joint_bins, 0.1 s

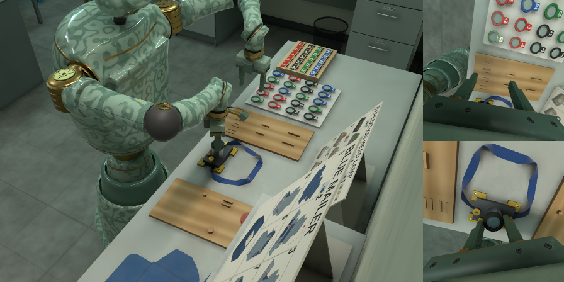R joints 102 5 -107 101 116 -86 92, 390 34 74, 0 0 -100, 47 -88 0, 43. L joints 103 67 -94 127 126 -108 3, 393 285 152, 0 0 -100, 100 -1 0, 68. Torso joints 298. Base. Camera 898 -881 1049, -37 63 -68, 87 49 -2

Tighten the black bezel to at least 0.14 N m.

134 126 122 128 130 136 169 76 128 128 128 128 128 128 128 157 128 128 128 128
